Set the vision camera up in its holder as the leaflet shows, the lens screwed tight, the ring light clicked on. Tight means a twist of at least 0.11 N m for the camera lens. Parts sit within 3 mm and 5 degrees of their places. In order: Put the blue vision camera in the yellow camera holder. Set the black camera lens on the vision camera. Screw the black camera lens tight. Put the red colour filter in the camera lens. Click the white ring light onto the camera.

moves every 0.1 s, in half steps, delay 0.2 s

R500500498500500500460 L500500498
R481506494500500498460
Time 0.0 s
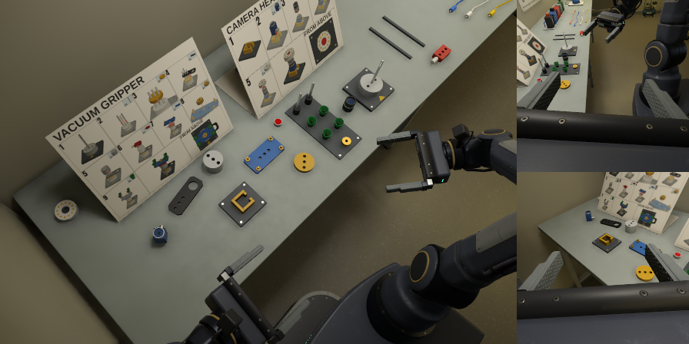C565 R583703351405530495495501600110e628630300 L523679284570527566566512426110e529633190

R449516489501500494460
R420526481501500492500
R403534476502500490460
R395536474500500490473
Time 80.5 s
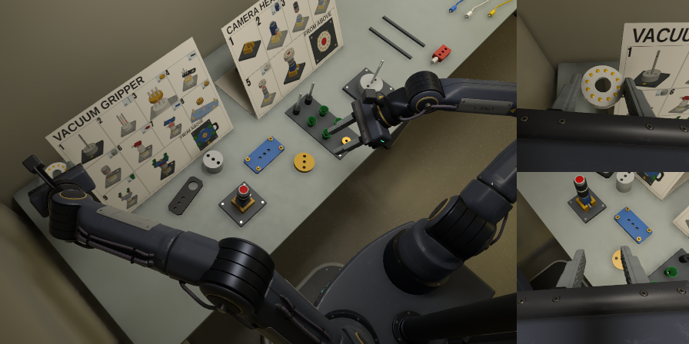C565 R558713369434574488482500598046e675667370 L407707342453563562580500561055e505652277

L615500507500508498500
L615500507498506500500
L617498507498506500500
L617498505500508500500
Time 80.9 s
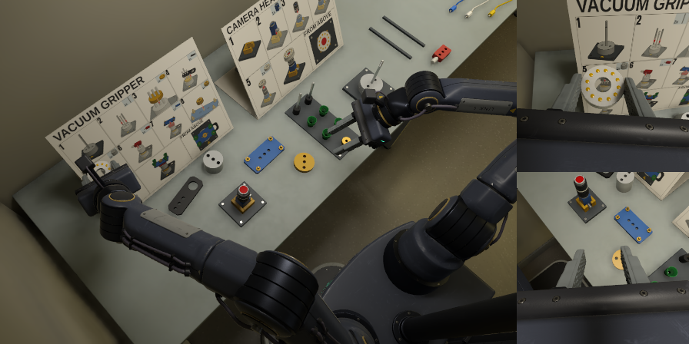C565 R558713369434574488482500598046e675667370 L430707343456563564583500556055e518640269

L613500505500508498500
L611500506500508500500
L611498506500506500500
L613498507500506500500
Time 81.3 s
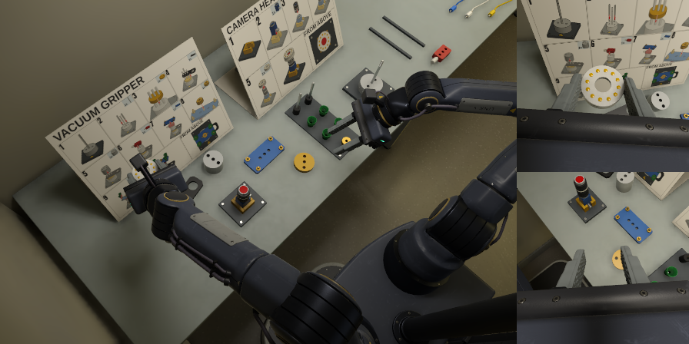C565 R558713369434574488482500598046e675667370 L454707345460563566585500552055e529633260

L617498505500506498500
L613500505498506500500
L615504507500508500500
L611512506500508500500
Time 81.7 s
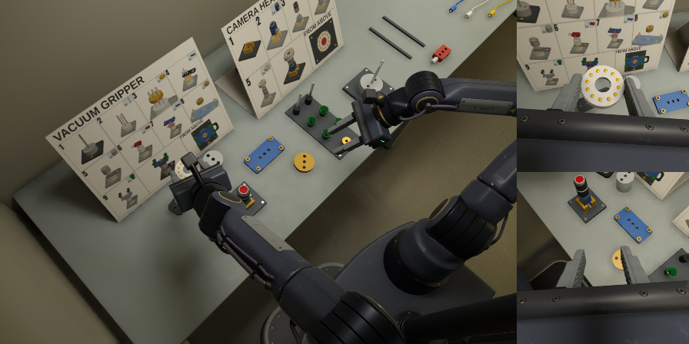C565 R559713370434574488482500598046e675667370 L476707347462563568588500548055e540629254

L599536506500508500500
L579560504500508500500
L547572500498508500500
L521570498500506498500
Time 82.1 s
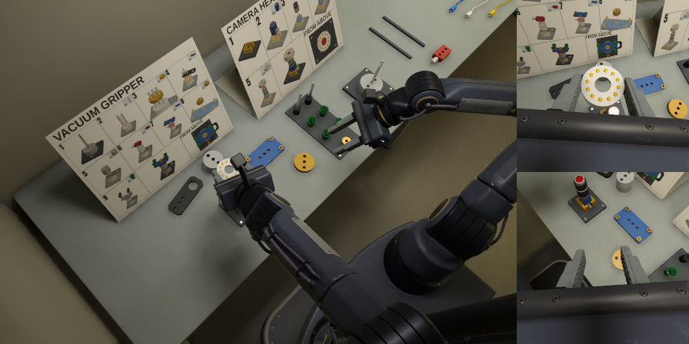C565 R559713370434574488482500598046e675667370 L499710348466563570590500544055e550628252

L507566497500506498500
L505560497502506498500e436520529
L507560497e448520537
L506542499500504500500
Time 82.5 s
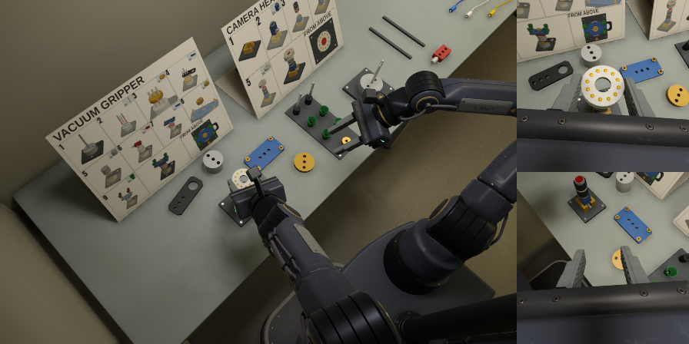C565 R558713370434574488482500598046e675667370 L505725349469564571592500540055e537630256

L500520498
hold
hold
hold
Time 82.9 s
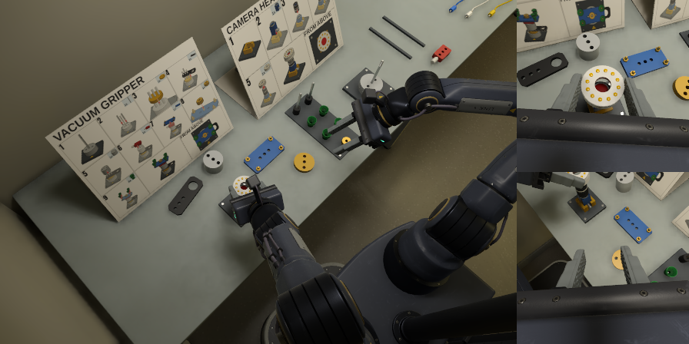C565 R558713370434574488482500598046e675667370 L506734349471563572593500537055e529633261

hold
hold
L499500496
hold
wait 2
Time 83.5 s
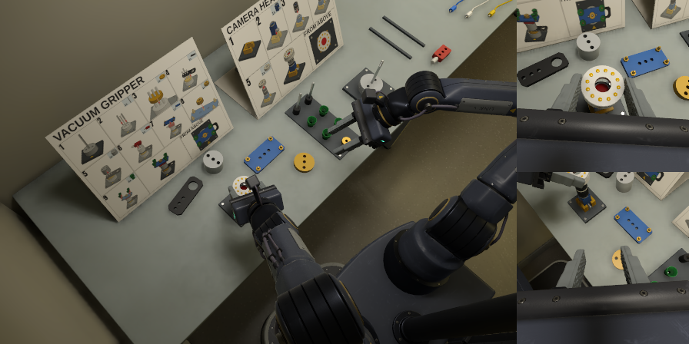C565 R559713370434574488482500598046e675667370 L505734349471564572593500537055e529633261

hold
L500502498
L500506498
L500508498
L500508498
L501508496
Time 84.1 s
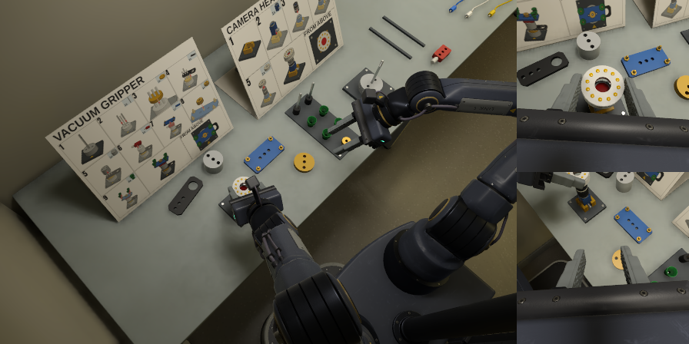C565 R559713370434574488482500598046e675667370 L505735349471564572593500537055e528634261

L501508496
L500508498
L500510498
L500512498
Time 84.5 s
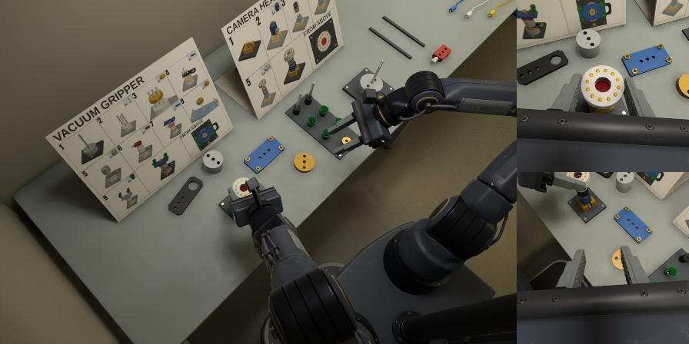C565 R559713370434574488482500598046e675667370 L505736349471563572593500537055e527634263

L500516498
L501518496e482510511
L501520496e480512509
L499522496
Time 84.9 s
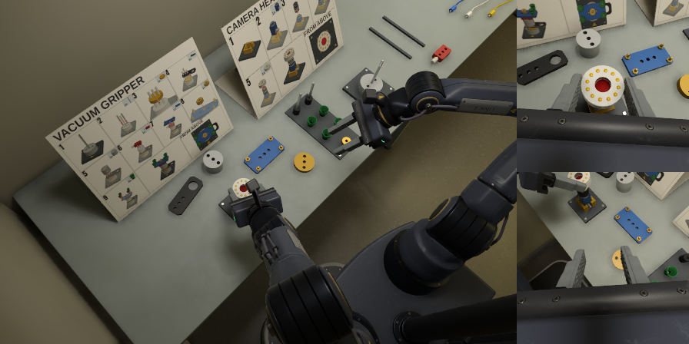C565 R559713369434574488482500598046e675667370 L505737349471562572593500538055e526635264

L500522498
L500500498500500500500
L500498498496500499500
hold
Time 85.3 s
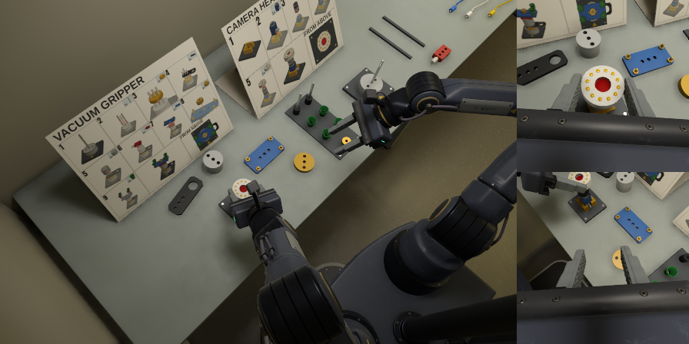C565 R559713369434574488482500598046e675667370 L505738349470561573593500538055e523636264

hold
hold
hold
L501498496500500500514
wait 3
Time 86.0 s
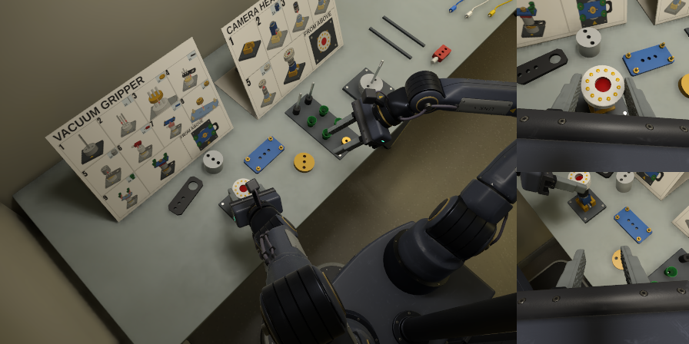C565 R558713370434574488482500598046e675667370 L505738349470563572593500538054e524636264

hold
hold
R500500498
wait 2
L501496496
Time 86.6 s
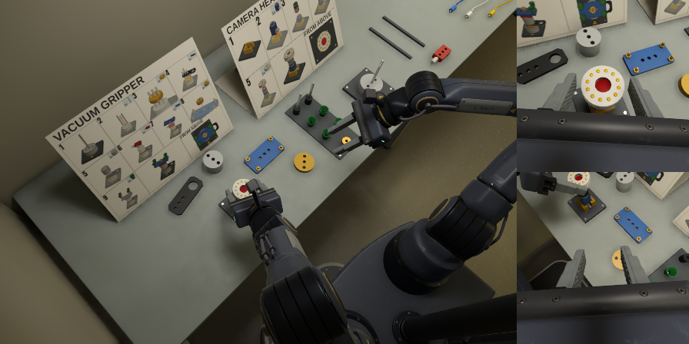C565 R559713370434574488482500598046e675667370 L505738349470563572593500538068e525636264

L505482485
L511464474500500498540
L515450462500500498540
L516444456500500500540
L517446454500500502540
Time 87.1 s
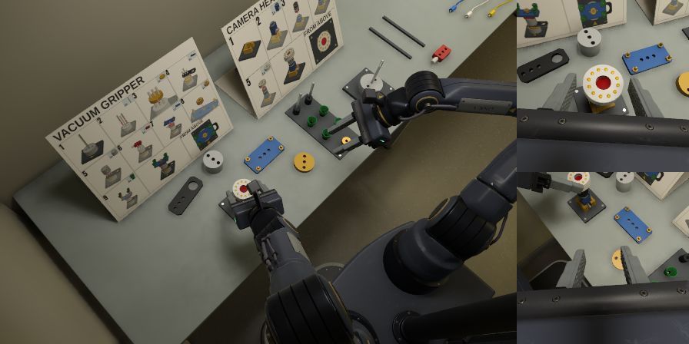C565 R558713370434574488482500598046e675667370 L506735347471563572593500538068e527634259

L519446455500500500537
L515454460
L514460466
L511472474
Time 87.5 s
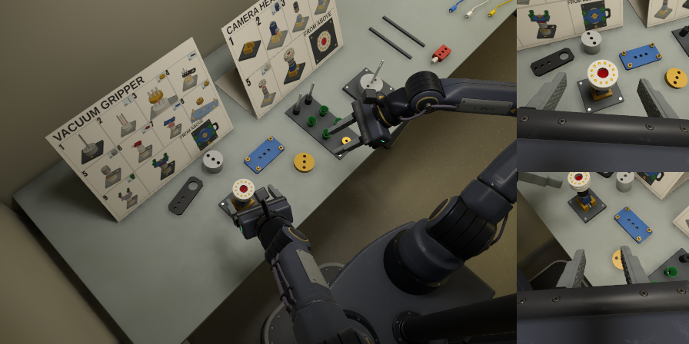C565 R559713370434574488482500598046e675667370 L510724338470563572593500538101e536630242

L507484485
hold
hold
hold
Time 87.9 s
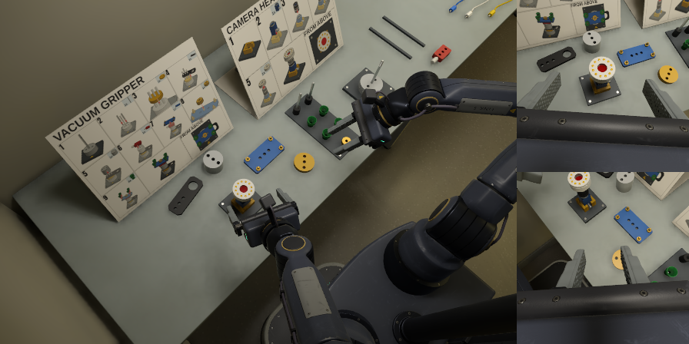C565 R559713369434574488482500598046e675667370 L512718333471563572593500538110e537631230

hold
hold
hold
hold
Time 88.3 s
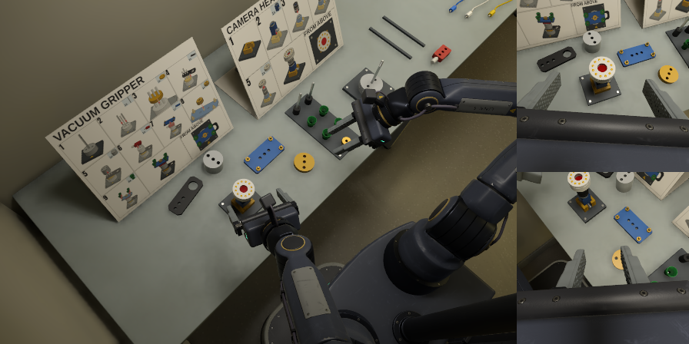C565 R559713370434574488482500598046e675667370 L512718333471563572593500538110e537631230

hold
hold
hold
hold
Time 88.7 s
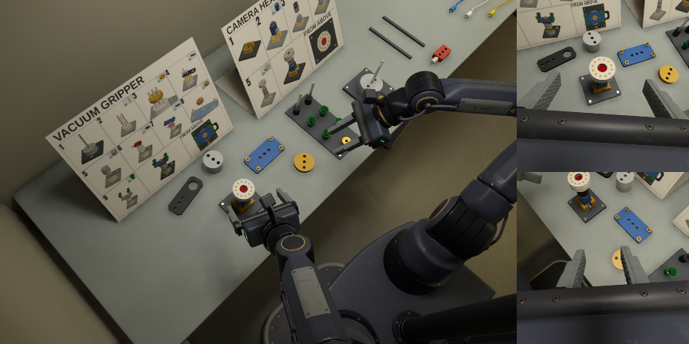C565 R559713370434574488482500598046e675667370 L512718333471563572593500538110e537631230

hold
hold
hold
hold
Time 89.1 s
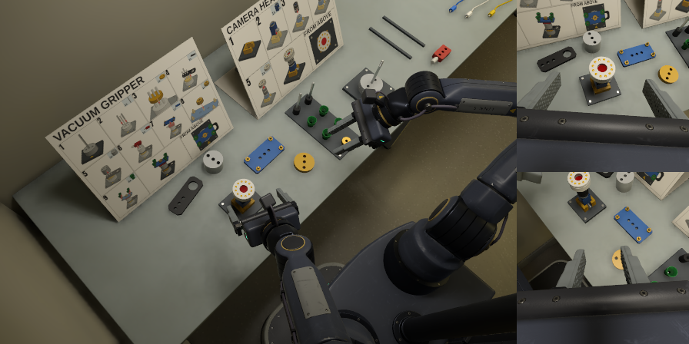C565 R559713370434574488482500598046e675667370 L512718333471563572593500538110e537631230

done
